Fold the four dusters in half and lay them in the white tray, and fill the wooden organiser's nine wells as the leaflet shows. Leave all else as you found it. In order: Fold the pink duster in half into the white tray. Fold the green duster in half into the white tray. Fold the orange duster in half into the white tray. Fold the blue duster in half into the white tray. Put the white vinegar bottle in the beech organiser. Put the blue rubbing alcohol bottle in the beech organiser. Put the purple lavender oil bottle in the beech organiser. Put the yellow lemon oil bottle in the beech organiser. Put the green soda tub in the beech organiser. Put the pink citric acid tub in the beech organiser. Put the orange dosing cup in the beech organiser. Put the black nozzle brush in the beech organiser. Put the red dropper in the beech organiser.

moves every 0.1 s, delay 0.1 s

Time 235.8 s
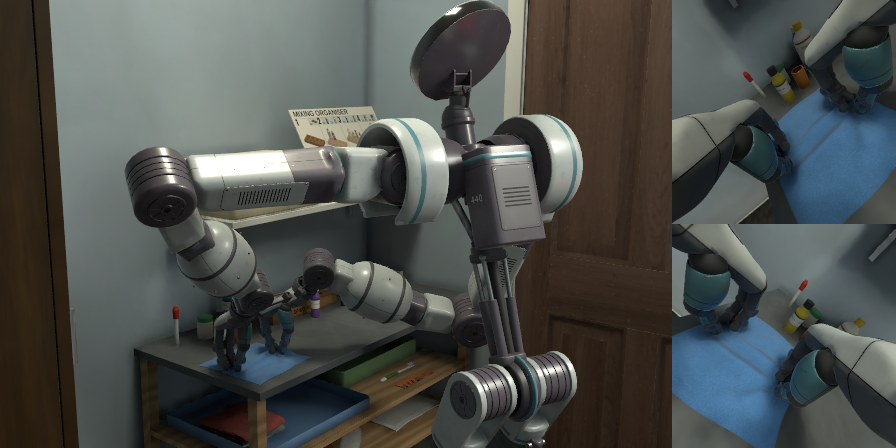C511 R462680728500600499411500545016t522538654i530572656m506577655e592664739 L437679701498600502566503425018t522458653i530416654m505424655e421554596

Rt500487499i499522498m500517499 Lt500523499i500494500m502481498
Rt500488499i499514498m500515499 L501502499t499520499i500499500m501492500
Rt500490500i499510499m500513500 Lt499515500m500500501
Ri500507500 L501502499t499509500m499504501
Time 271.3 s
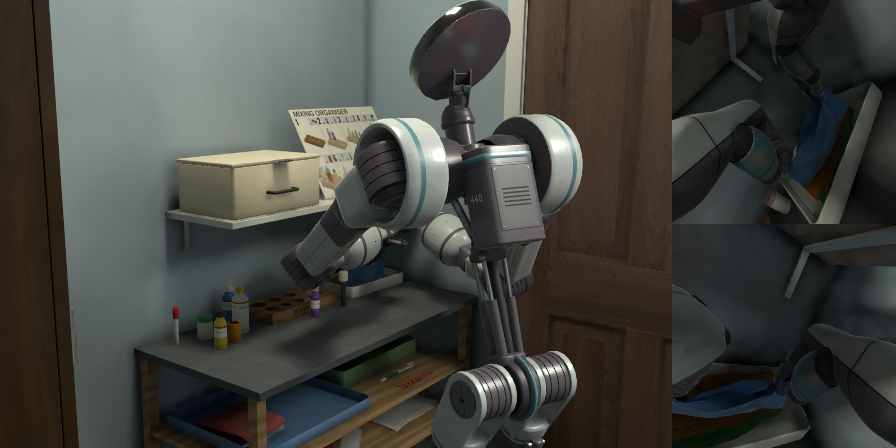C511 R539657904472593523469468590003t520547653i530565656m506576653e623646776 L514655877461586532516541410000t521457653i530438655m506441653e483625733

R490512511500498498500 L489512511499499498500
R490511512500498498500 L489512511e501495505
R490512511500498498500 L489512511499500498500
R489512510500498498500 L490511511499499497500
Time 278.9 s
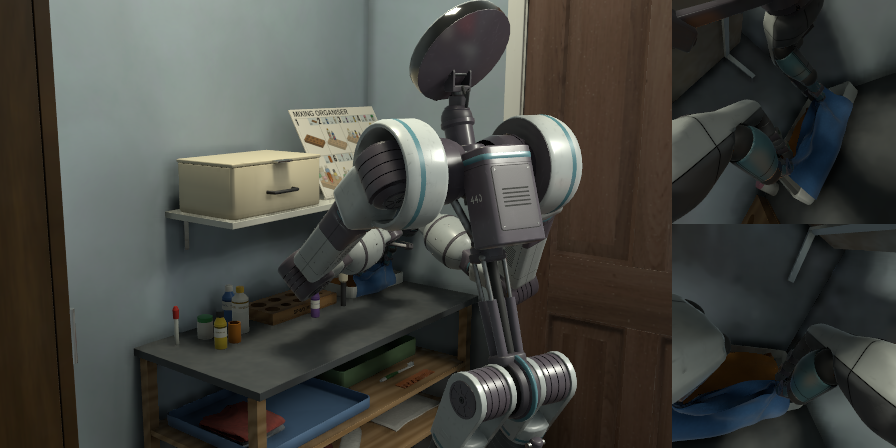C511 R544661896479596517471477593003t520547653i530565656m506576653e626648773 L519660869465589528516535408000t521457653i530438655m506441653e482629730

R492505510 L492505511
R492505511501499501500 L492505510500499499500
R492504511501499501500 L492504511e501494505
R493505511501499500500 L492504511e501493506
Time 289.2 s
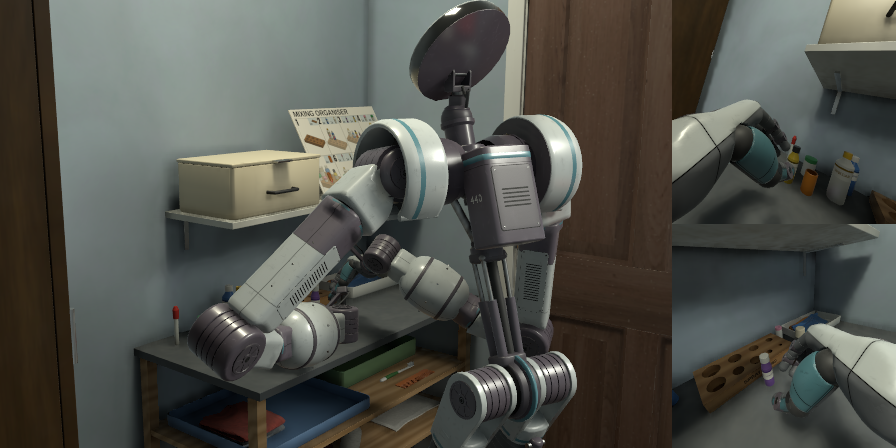C511 R500660792441578518516490598040t521528653i530588654m505588654e628671726 L453655726448542574582549530022t521463654i530420655m506421655e449628596

hold
R489500489499502502500t500498500i500502500m500502500e496498508 L489501485505496498500e512499482
R478500478499503504500t500495500i500506500m500506500e491496517 L477502470510492496500e526499464
R473500472499504504500t501491500i500509500m500509500e487494521 L471502462512490496500e535499456
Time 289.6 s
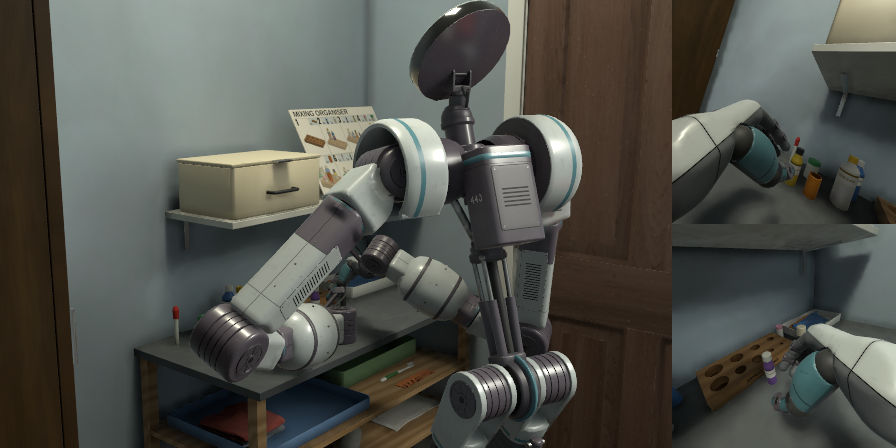C511 R497660789439577518518491598042t521527653i530589654m505589654e627671727 L450656722446540574582546535022t521463654i530420655m506421655e451628594

R473501473498504504500t501490500i500510500m500510500e484495518 L471502461512490497500e538500459
R472501478498504504500t500492500i500507500m500507500e478498507 L472502462510491497500e536497462
R471504483499503503500e474502495 L472504462509491497500e532494465
R470502484499502503500t500498500e472502488 L472504462509492498500e538496467
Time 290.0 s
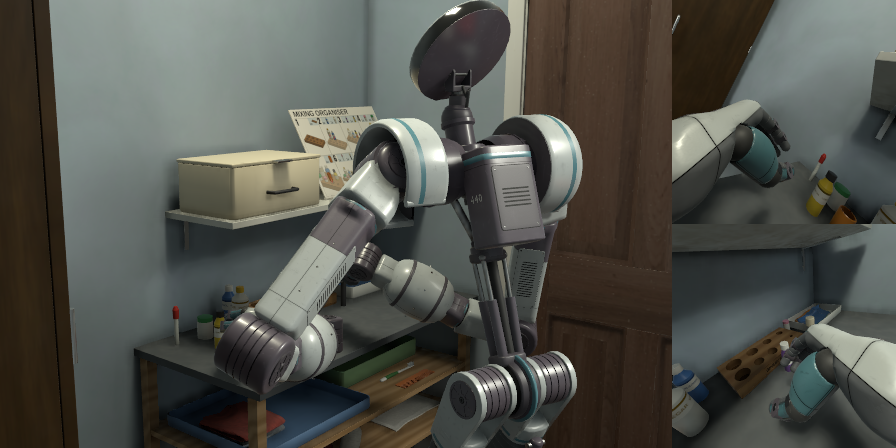C511 R486660779436574521525494597064t521516653i530600654m505600654e620669734 L437656706439532572579535551022t522463654i530420655m506421655e465626576

R471502485499502503500e472502487 L472505461509492498500e551502467
R471502484499502503500e472501487 L473504461508492498500e562507469
R472503484499502503500e473500487 L474503461508492498500e566510475
R473501486499503503500e474499487 L475503464508492498500e569514483
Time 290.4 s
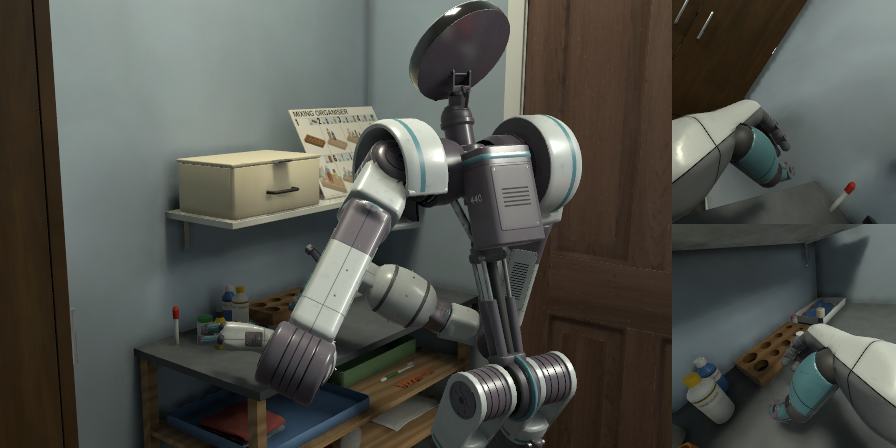C511 R473661772433571522528497596065t521515653i530601654m505601654e608670728 L425658690432525569574525563022t521463654i530420655m506421655e484626562

R475502487499502502500e476499488 L476504467508493498500e576521493
R473502491499502502500e476497493 L476503467507494498500e579524501
R469502497e475492512 L475503464506494499500e574522507
R466502501500501502500e473486530 L475503463506494499500e564520512
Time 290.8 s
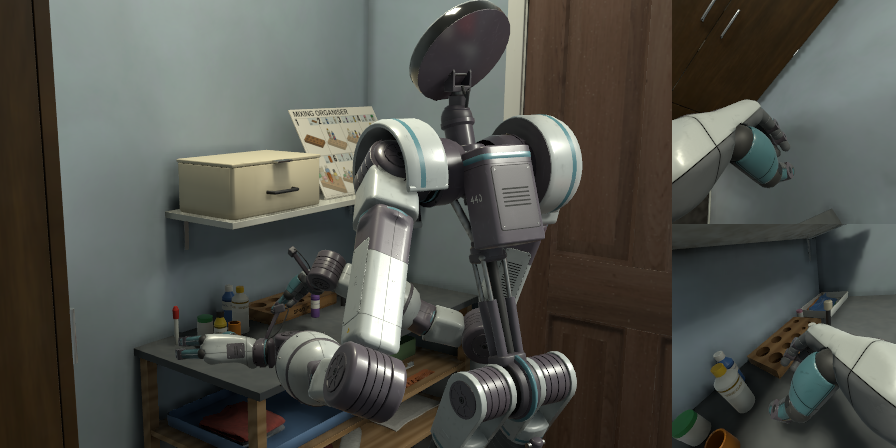C511 R462662768432569523531499595065t521515653i530601654m505601654e598669724 L415659676427520565568515572022t522463654i530420655m506421655e513633558

R466503503500501502500e474482538 L474504465506495498500e552518516
R475502502499501501500e480485528 L481503474504496499500e534513513
R488499501e490492513 L491502487e516507508
Re498498503 L499501496501499500500
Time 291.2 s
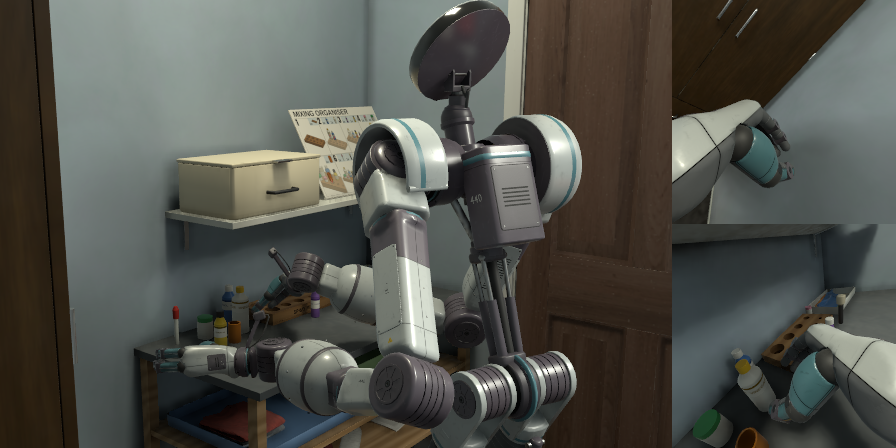C511 R450663769431568524533500594065t521515653i530601654m505601654e587663736 L406660663424518562564509576022t521463654i530420655m506421655e534639563

hold
R501500500
hold
L499500501
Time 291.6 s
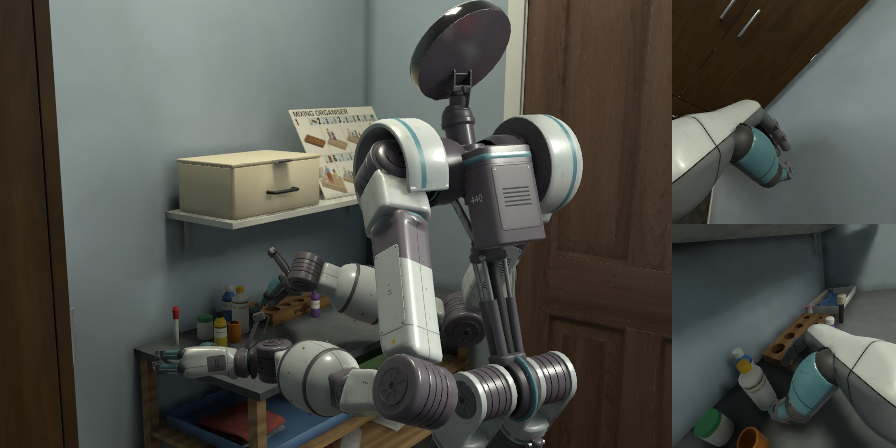C511 R450663769431568524532500595065t521515653i530601654m505601654e586663737 L406660663423517562564508576022t521463654i530420655m506421655e536640563

R500501500 L499500502
hold
hold
R498500500
R490502503e492493512
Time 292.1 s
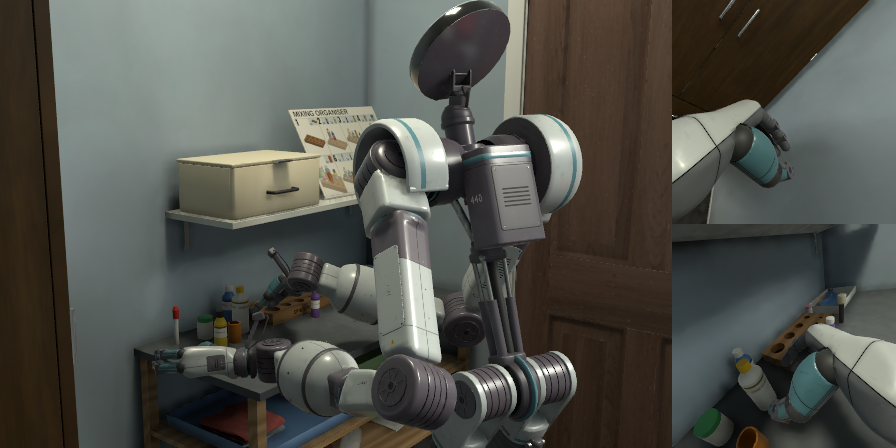C511 R450663769431568524532500595065t521515653i530601654m505601654e587663737 L405660663423517562564508577022t521463654i530420655m506421655e535640564

R480504507e485486522
R475505510e481482526
R475505509e480481525
R476504509500500500500e480480524
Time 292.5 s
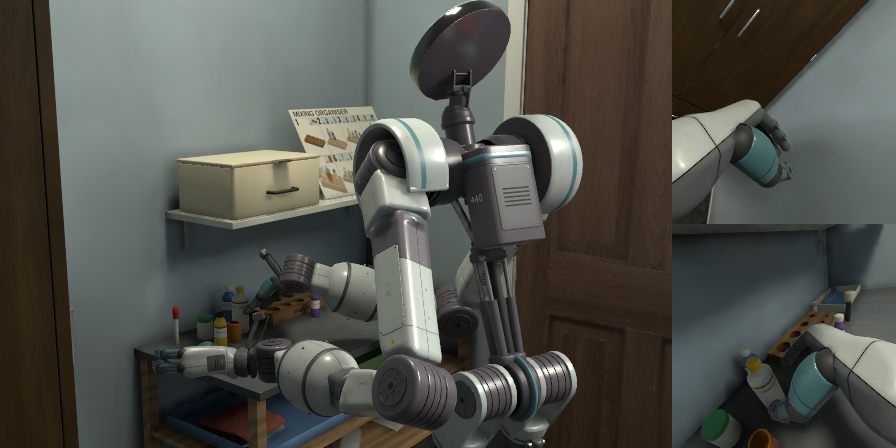C511 R443665771431568524532500595065t521515653i530601654m505601654e581658744 L406660663423517562564508577022t521463654i530420655m506421655e535640564

R477503508e481480521
R485502505e488487513
hold
hold
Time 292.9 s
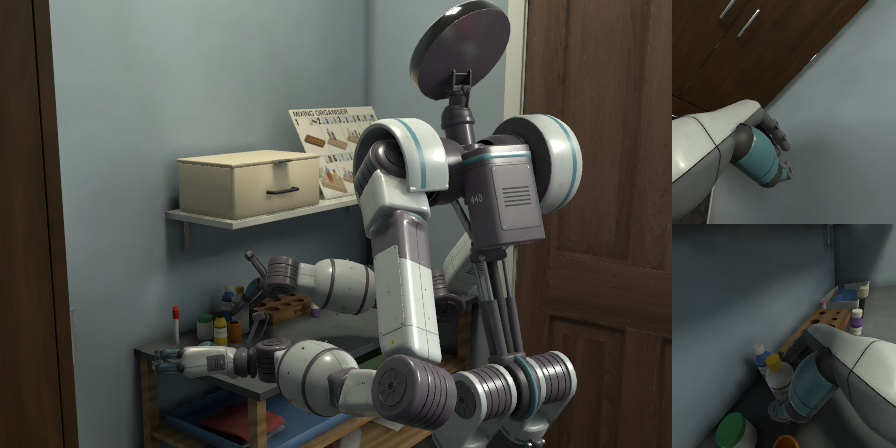C511 R434666774431568524533500594065t521515653i530601654m505601654e573650752 L405660663423517562564508577022t521463654i530420655m506421655e535640564

hold
hold
L500500500
Rt500504500i500496500m500497500
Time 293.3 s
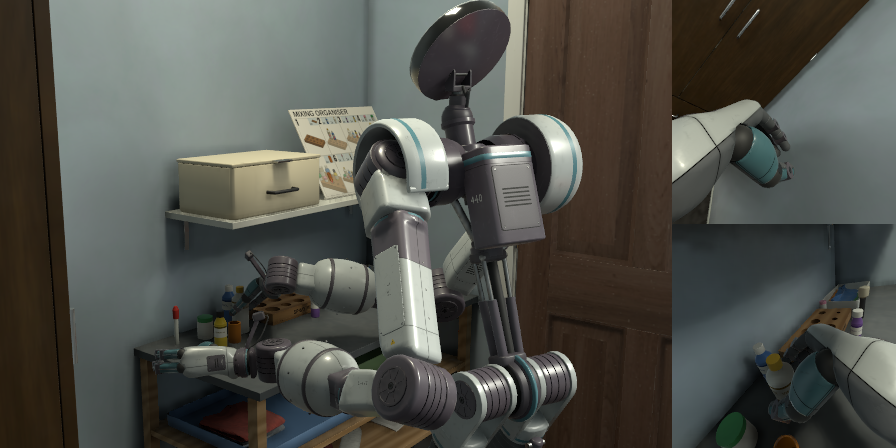C511 R434666774431568524532500595065t521515653i530601654m505601654e573650752 L406660663423517562564508577022t521463654i530420655m506421655e535640564

Rt500506500i500495500m500495500
Ri500495500
Rt500504500i500496500m500495500
Rt500504500i500496500m500495500
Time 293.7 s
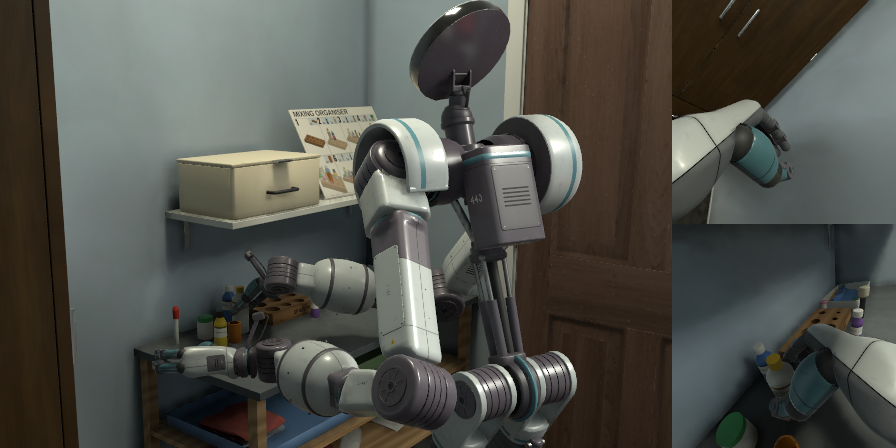C511 R434666774431568524532500595056t522520653i530596654m505596654e573650752 L406660663423517562564508577022t521463654i530420655m506421655e535640564

Ri500496500m500495500
Rt500504500i500496500m500495500
Rt500504500i500496500m500495500
Rt500504500i500496500m500495500
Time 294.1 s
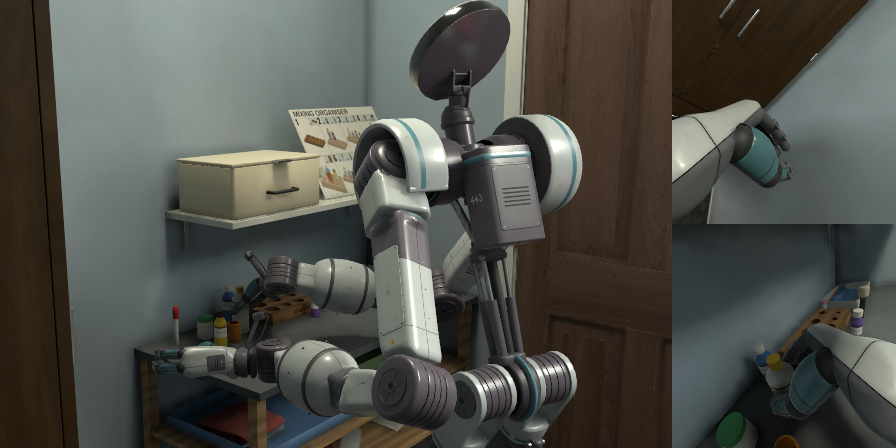C511 R434666774431568524532500595046t522524653i530591654m505590654e573650752 L406660663423517562564508577022t521463654i530420655m506421655e535640564

Rt500499500i500496500m501500500
Rt500505499i500498500m500499499
Rt500513498i500495499m500497499
Rt501518496i499492498m500495498
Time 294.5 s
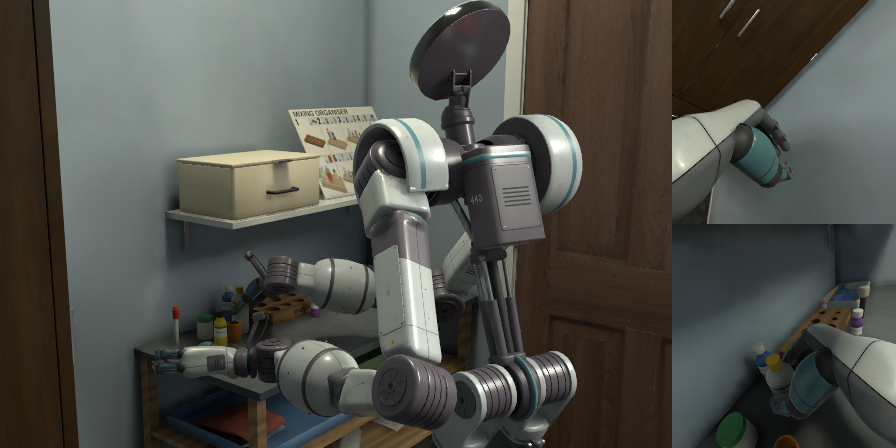C511 R434666774431568524532500595043t522525653i530588654m506588654e573650752 L406660663423517562564508577022t521463654i530420655m506421655e535640564

Rt501516497
Rt501516497i500490498m500493498
hold
hold
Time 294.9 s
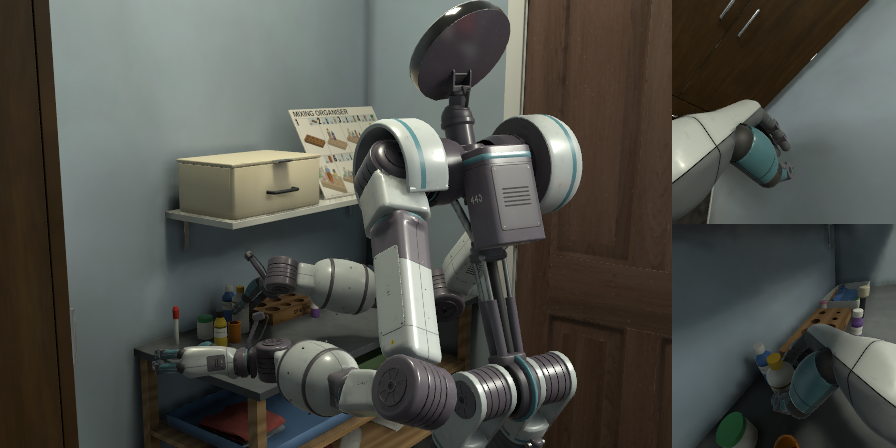C511 R434666774431568524532500595041t521527653i530588654m505588654e573650752 L406660663423517562564508577022t521463654i530420655m506421655e535640564

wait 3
R500499500
hold
hold
R500494501e499496506
R501490501e499493512
R501488502e498491514
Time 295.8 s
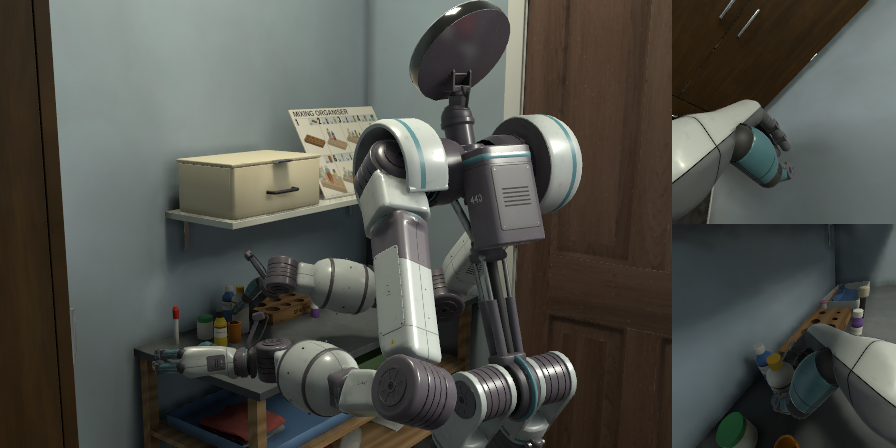C511 R434666774431568524532500595041t521527653i530588654m505588654e573650753 L406660663423517562564508577022t521463654i530420655m506421655e535640564

R502489503e499490515
R504487506e501487520
R508488508e504485524
R509489510e507489521
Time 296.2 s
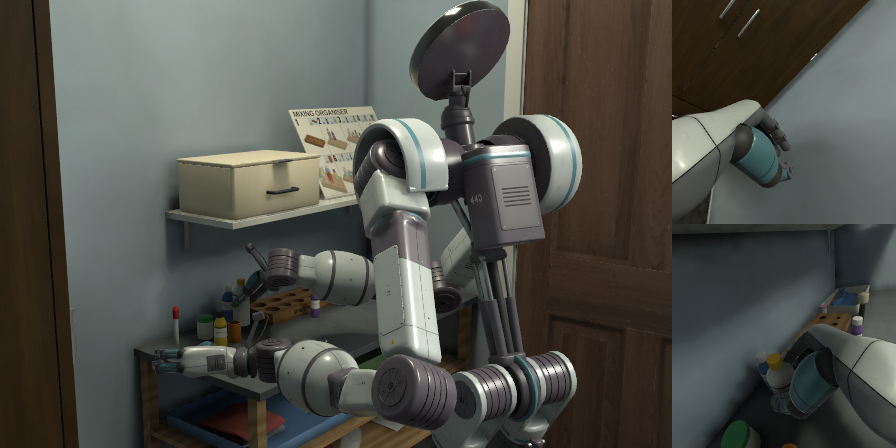C511 R435661776431568524533500595041t521527653i530588654m505588654e573645760 L405660663423517562564508577022t521463654i530420655m506421655e535640564

R510490511e508494514
R514493516e514498512
R518494522e519498514
R521496525t503516497m501494499e523499515
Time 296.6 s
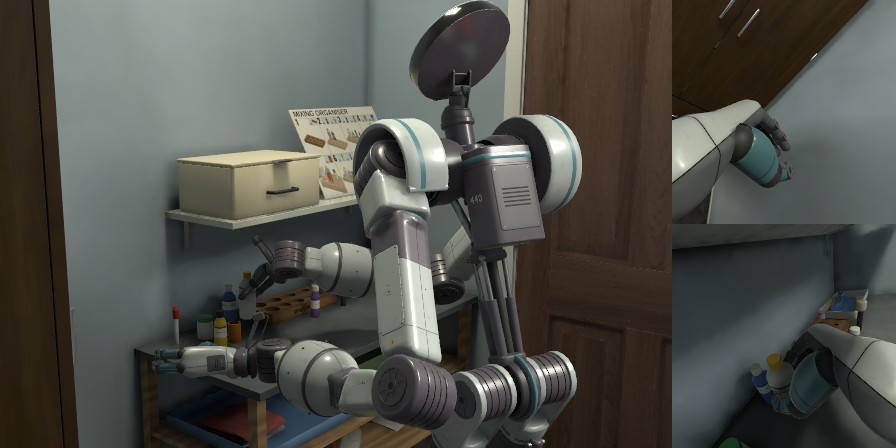C511 R439657781431568524533500595041t521527653i530588654m505588654e577642767 L405660663423517562564508577022t521463654i530420655m506421655e535640564

R521497526e523499515
R519497526e522498514
R518498526e521497513
R517499525e521497512
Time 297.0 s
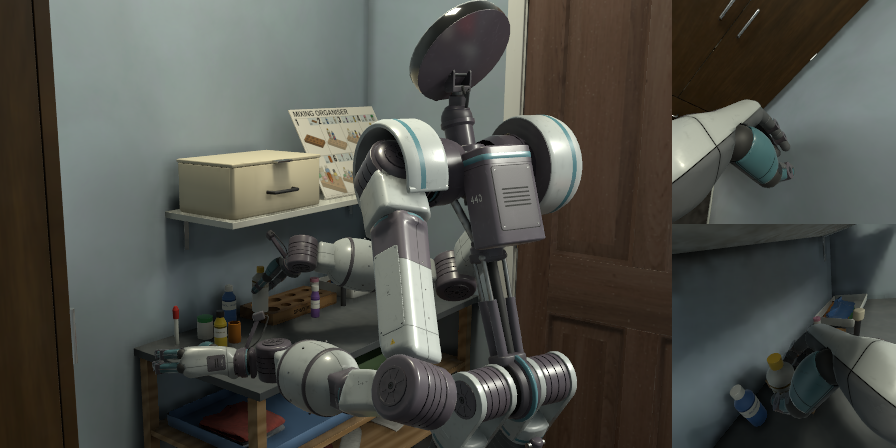C511 R448656792431568524532500595041t522527653i530588654m506588655e586642773 L406660663423517562564508576022t521463654i530420655m506421655e535640564

R518500525e520497511
R518499525e520496511
R516499524e519496510
R510500515
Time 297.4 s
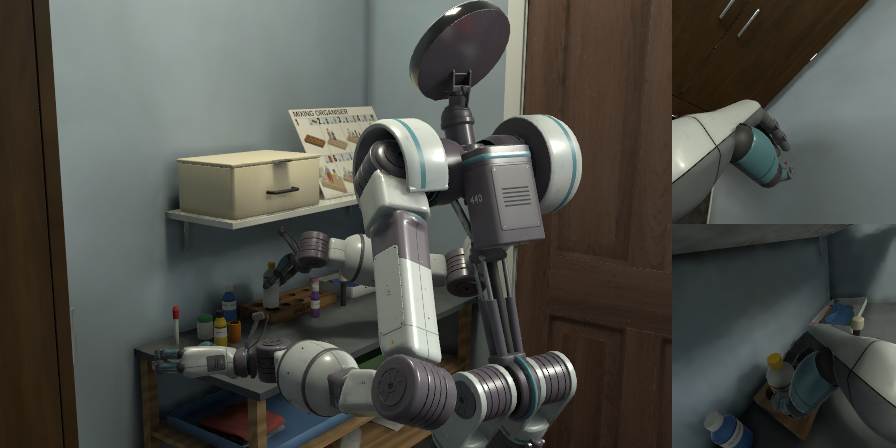C511 R455655802431568524532500595041t522527653i530588654m506588655e595640778 L406660663423517562564508576022t521463654i530420655m506421655e535640564

hold
hold
hold
hold
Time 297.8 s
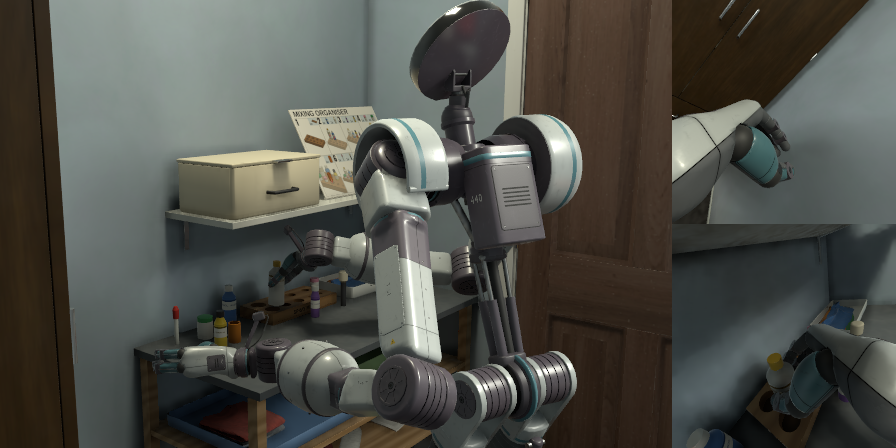C511 R458656806431568524532500595041t522527653i530588654m506588655e598640779 L406660663423517562564508577022t521463654i530420655m506421655e535640564

hold
R491500503
R481500505
R476499506
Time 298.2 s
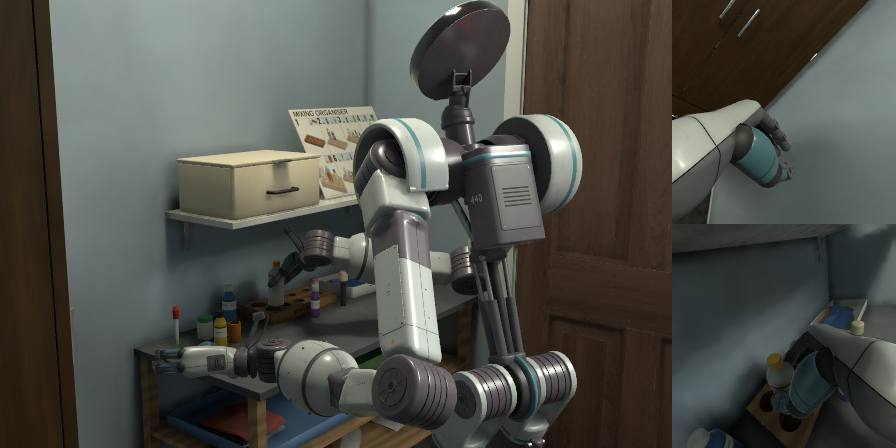C511 R456656807431568524533500595041t522527653i530588654m506588655e596640779 L406660663423517562564508577022t521463654i530420655m506421655e535640564

R476500506e479493500
R477500506e479492500
R480499506
R488499504
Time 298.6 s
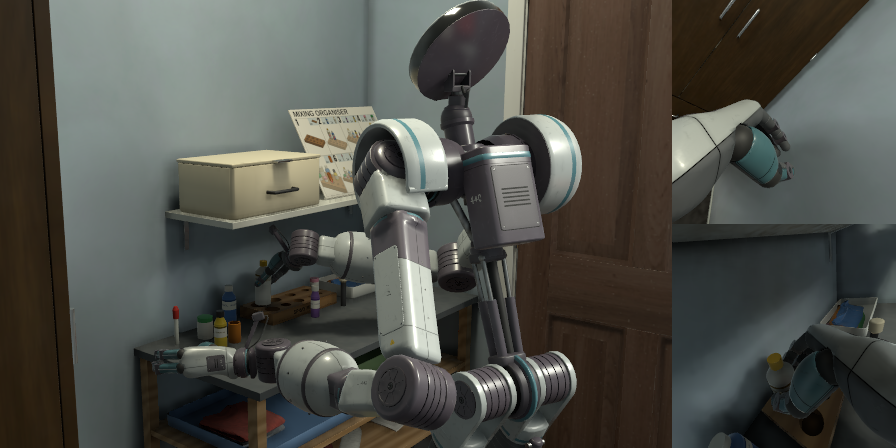C511 R446656809431568524532500595041t522527653i530588654m506588655e587637778 L405660663423517562564508577022t521463654i530420655m506421655e535640564

hold
hold
R501499500
hold
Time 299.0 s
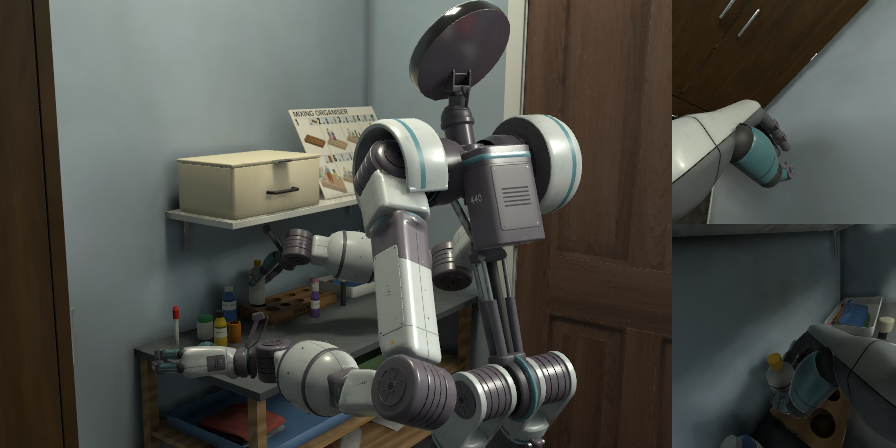C511 R443656810431568524532500595041t522527653i530588654m506588655e584636778 L405660663423517562564508577022t521463654i530420655m506421655e535640564

R501500500500500499500
R502500500500500498500
R502500500
R501501500
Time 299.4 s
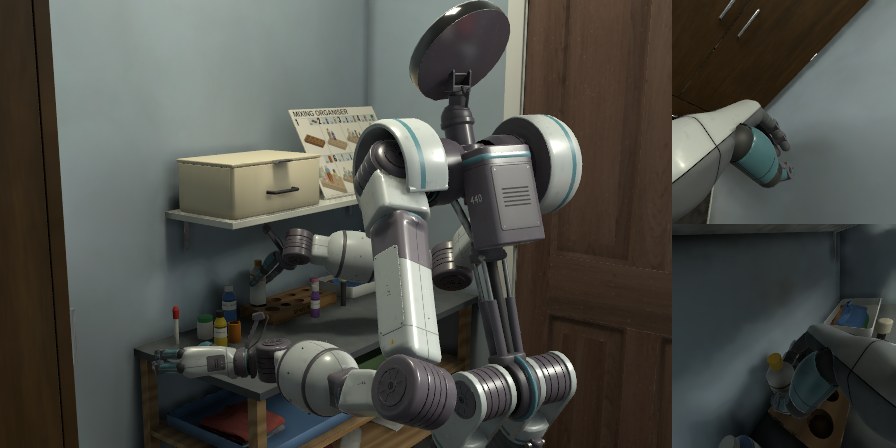C511 R443656811432569524533499595041t522527653i530588654m506588655e584636778 L405660663423517562564508577022t521463654i530420655m506421655e535640564

R501502500
hold
R500501500
R500501500
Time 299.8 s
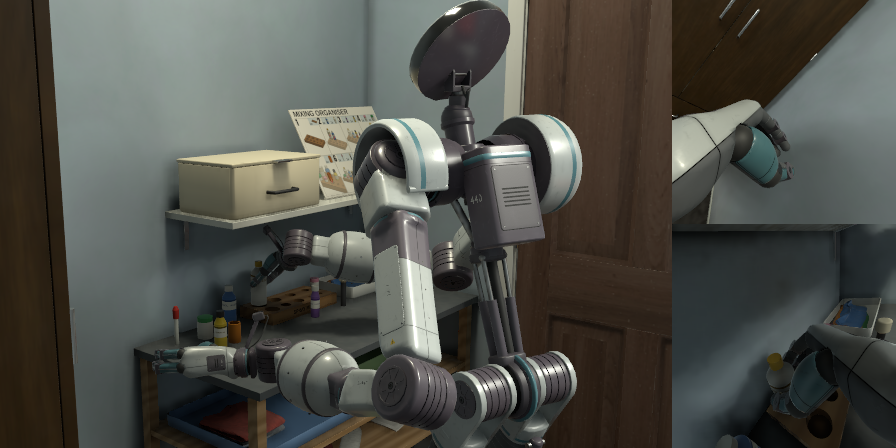C511 R443657811432570524532499595041t522527653i530588654m506588655e584636778 L406660663423517562564508577022t521463654i530420655m506421655e535640564

R500502500
hold
R500501500
R500501500
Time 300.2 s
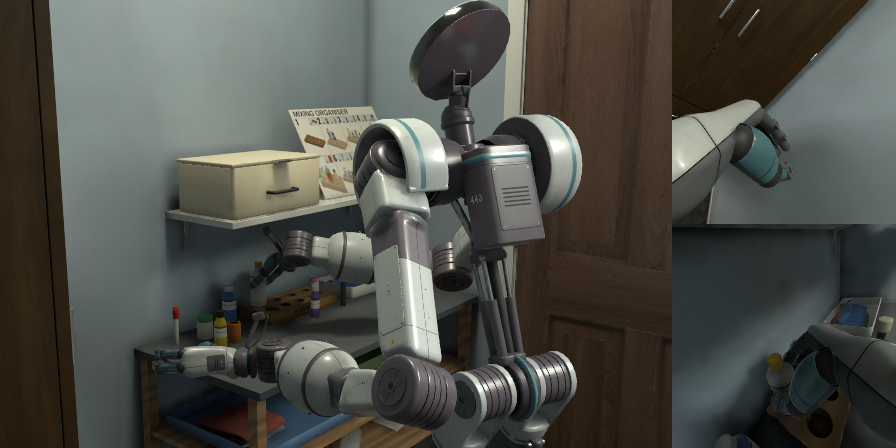C511 R443658811432570524532499595041t522527653i530588654m506588655e584637778 L406660663423517562564508577022t521463654i530420655m506421655e535640564

R500502499
R501502499
R501502500
R500502500
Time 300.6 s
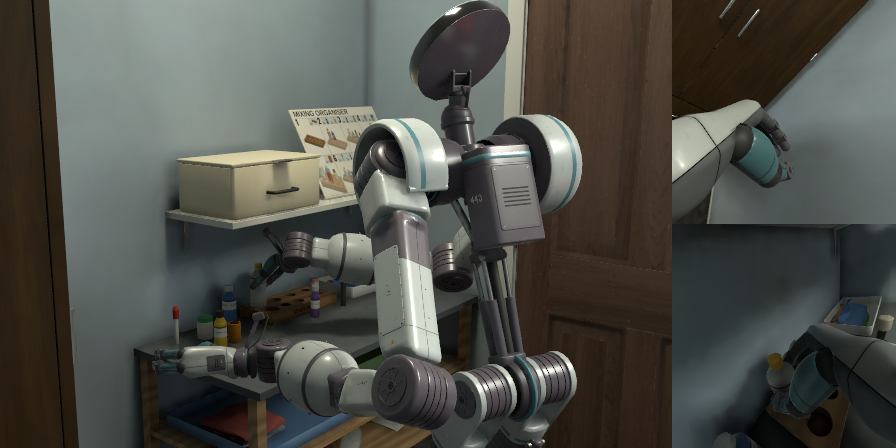C511 R443659810432570524532499595041t522527653i530588654m506588655e584637777 L406660663423517562564508577022t521463654i530420655m506421655e535640564

R500503500
R500504500
R500505500
R500504500
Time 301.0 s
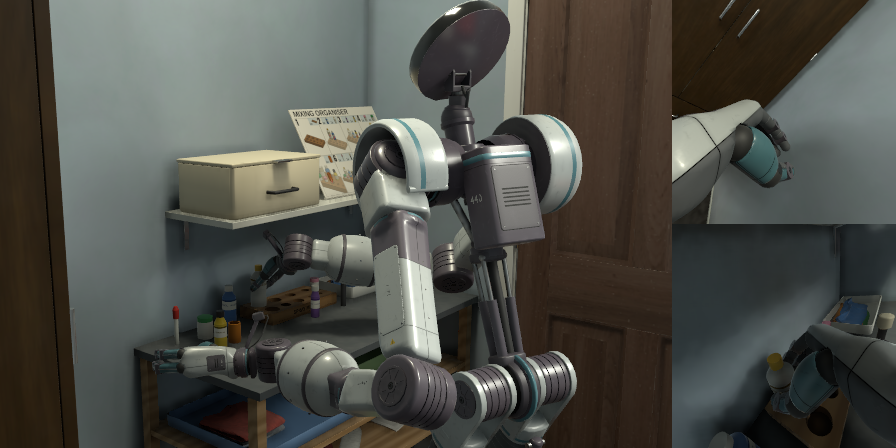C511 R443660811432570524532499595041t522527653i530588654m506588655e584637777 L406660663423517562564508577022t521463654i530420655m506421655e535640564

R500504499e501499502
R501504500
R501504500
R500503500
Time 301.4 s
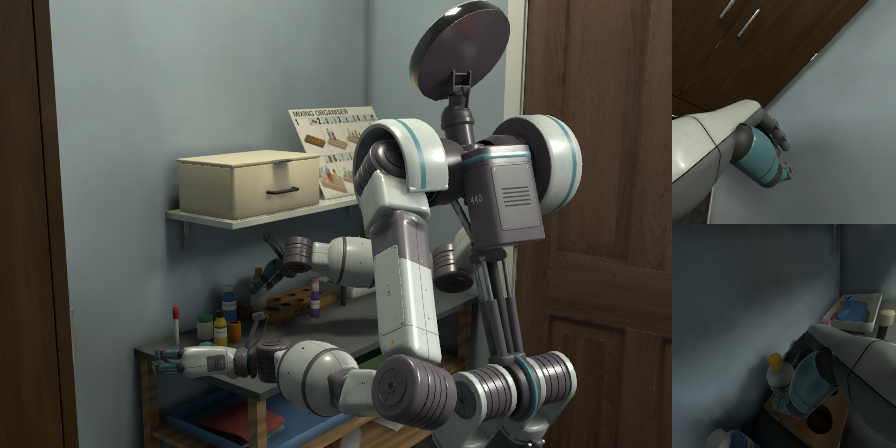C511 R443662811432570524533499595041t522527653i530588654m506588655e585637777 L406660663423517562564508577022t521463654i530420655m506421655e535640564

R500502500
R500502500
R501502500
R500502500
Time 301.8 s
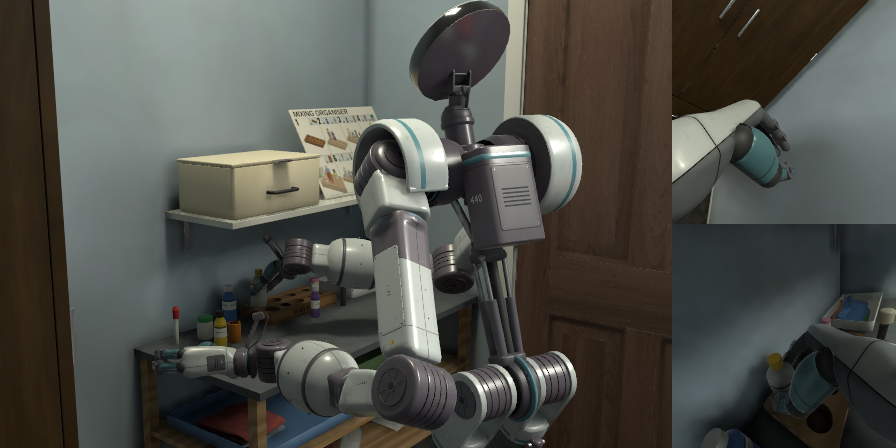C511 R443663811432570524532499595041t522527653i530588654m506588655e585638777 L406660663423517562564508577022t521463654i530420655m506421655e535640564

R500502500
R500502499
R501502499
R500501500
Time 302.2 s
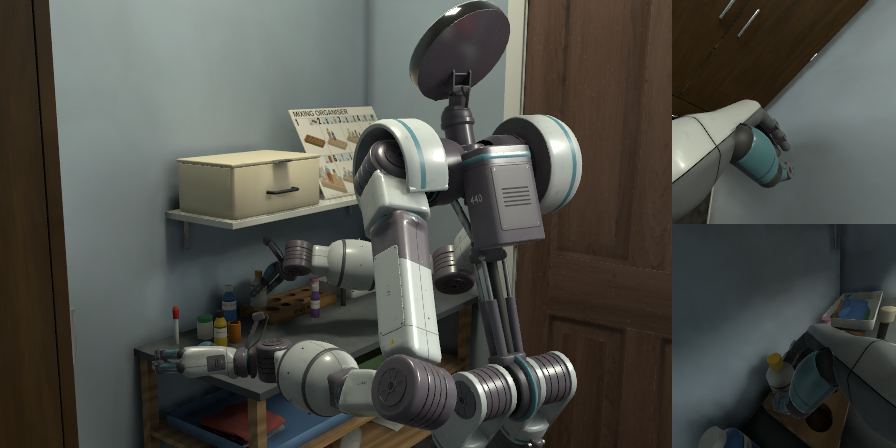C511 R443665810432570524532499595041t522527653i530588654m506588655e585638776 L406660663423517562564508577022t521463654i530420655m506421655e535640564

R500501500
R500501500
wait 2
Rt500508499i500495499m500497499
Rt499500500i500499500m500500501
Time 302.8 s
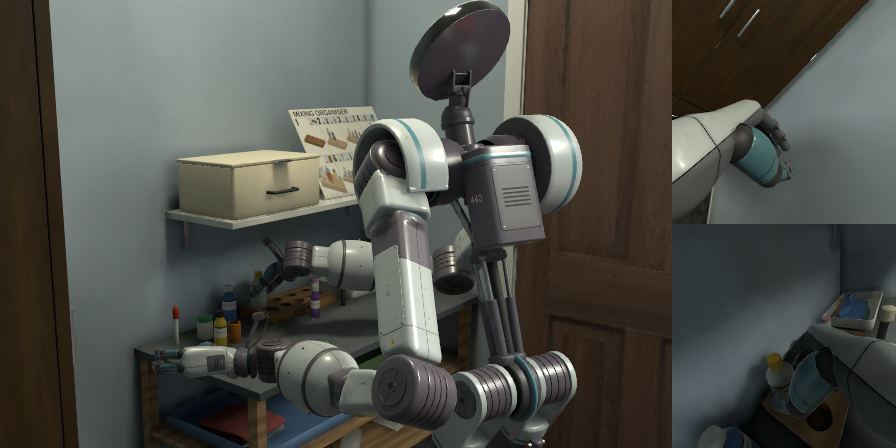C511 R443665810432569524532499595041t523527653i530588654m506588654e585638776 L406660663423517562564508577022t521463654i530420655m506421655e535640564

Rt500499500i500501500m500501500
Rm500501500
Rt500500499i500501500m500501500
Ri500501500m500502500
Rt500496500i500505500m500505500
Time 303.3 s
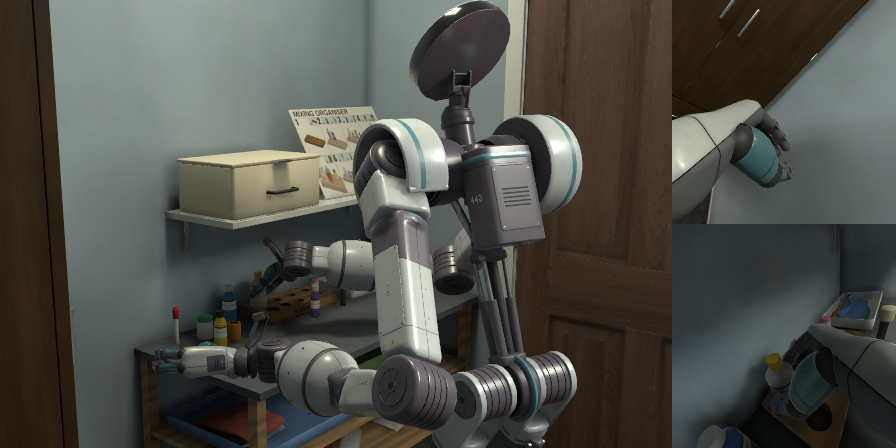C511 R443665810432570524532499595045t523524653i531590654m506589655e585639776 L406660663423517562564508577022t521463654i530420655m506421655e535640564

Rt499492500i499509500m500509499
Rt499491501m500508500
Rt499496500m500505500
hold
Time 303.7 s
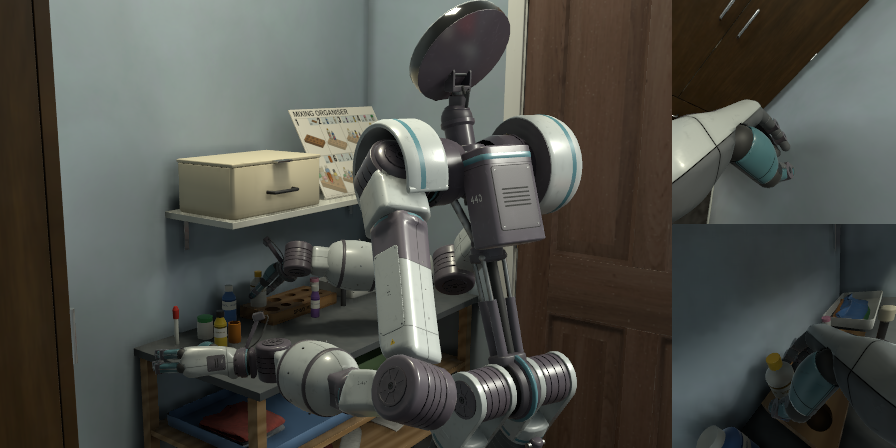C511 R443665811432570524532499595062t522516653i530598654m506598655e585639776 L406660663423517562564508577022t521463654i530420655m506421655e535640564

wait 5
R507499498
R514497495
R518497494
R517496494e515501504
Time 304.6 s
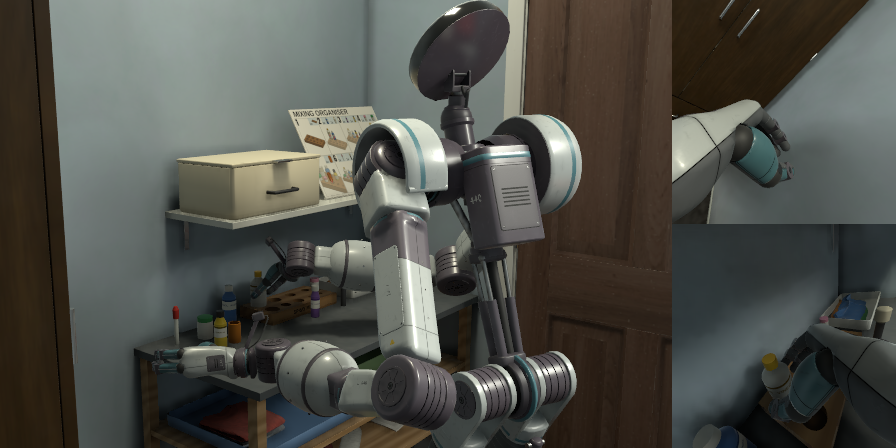C511 R446665810432570524533499595062t522516653i530599654m506599655e588639776 L405660663423517562564508577022t521463654i530420655m506421655e535640564

R517496494
R517495494
R517497494
R515496492
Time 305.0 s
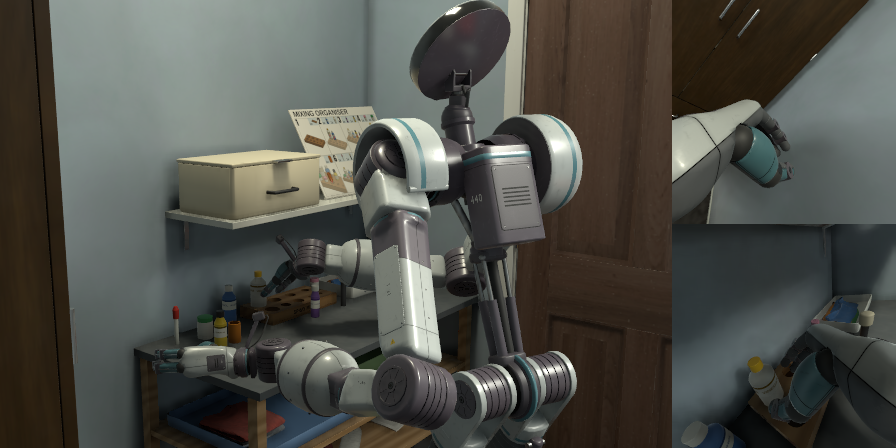C511 R454663807432569524533499595062t522516653i530599654m506599655e594641777 L406660663423517562564508577022t521463654i530420655m506421655e535640564

R502498483500502500500e496504495
R489501473500505501500e479506486
R480502467500506501500e469508480
R478501466500506501500e468507478
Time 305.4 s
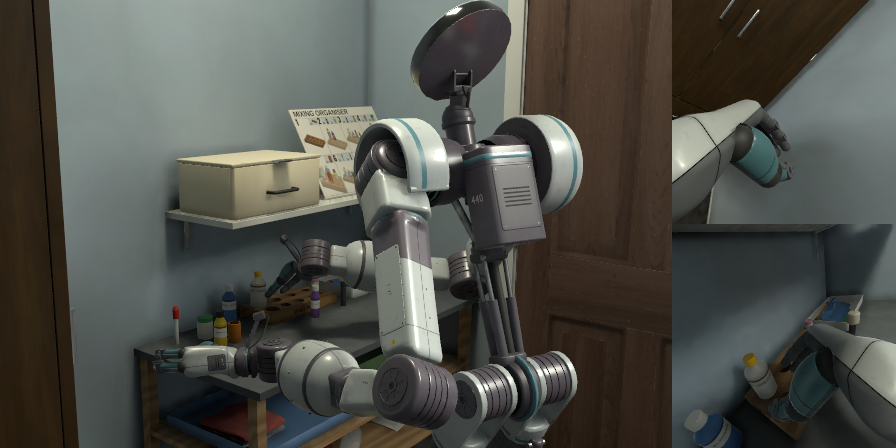C511 R456662800432569526535500594062t522516653i530599654m506599655e594643775 L406660663423517562564508577022t521463654i530420655m506421655e535640564

R477502471500505501500e468504479
R475503477501504500500e468501480
R474505479500504500500e468499481
R476504480500504500500e469494488
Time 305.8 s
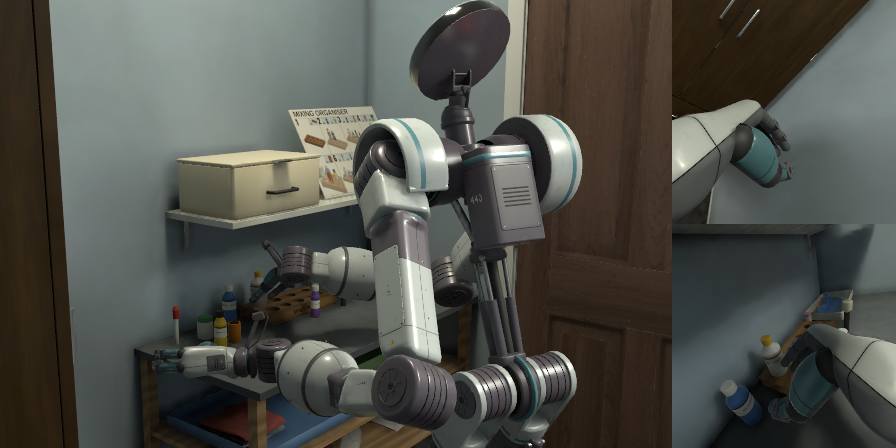C511 R446662788434568531542500591062t522516653i530599654m506599655e580645766 L406660663423517562564508577022t521463654i530420655m506421655e535640564

R485501487e481493496
hold
R500500500
hold
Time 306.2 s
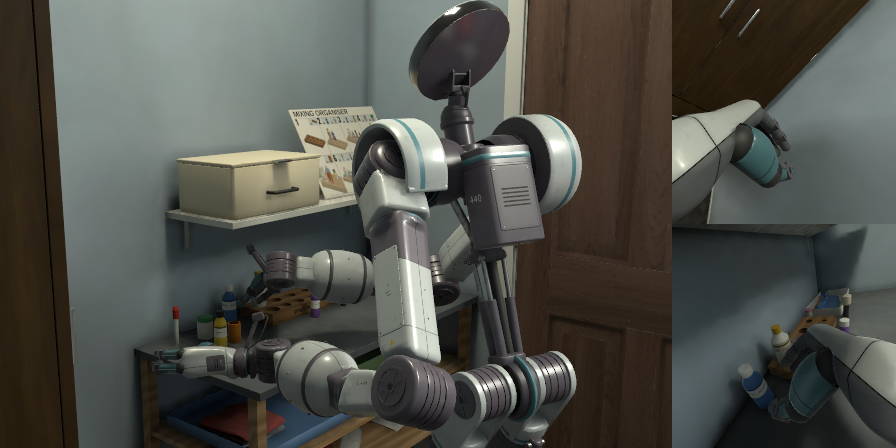C511 R439664783435568534546499589062t522516653i530599654m506599655e572643763 L405660663423517562564508577022t521463654i530420655m506421655e535640564

R498501500
R489503504e491490506
R480504509e483481512
R475504513e478475513
